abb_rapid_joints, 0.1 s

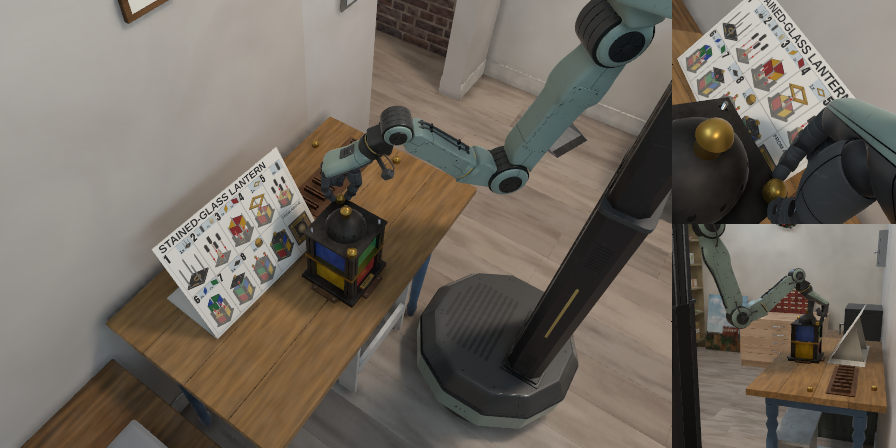R joints -41 12 116 -7 -91 10, 492 350 221, 0 0 -100, 88 48 0, 8, tips 15 37 149, 24 74 150, 9 53 84, -13 50 75. Torso joints 748. Base. Camera -16 1113 1285, 34 -51 -79, -82 -57 1
MoveAbsJ [-41.1,12.1,115.6,-7.3,-91.2,9.6], vmax, fine, tool0;
g_MoveTo 7.9;
Set_thumb [14.6,36.6,148.7];
Set_index [24.5,74.1,150.5];
Set_middle [8.6,53.2,84.0];
Set_ring [-13.4,49.7,74.7];
Set_torso [747.5];
Set_base [0.0,0.0,0.0];

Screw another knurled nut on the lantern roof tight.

MoveAbsJ [-41.2,12.2,115.5,-7.4,-91.3,9.6], vmax, fine, tool0;
g_MoveTo 0.0;
Set_thumb [21.1,40.2,147.7];
Set_index [21.7,70.7,149.7];
Set_middle [8.6,53.1,84.1];
Set_ring [-13.4,49.7,74.5];
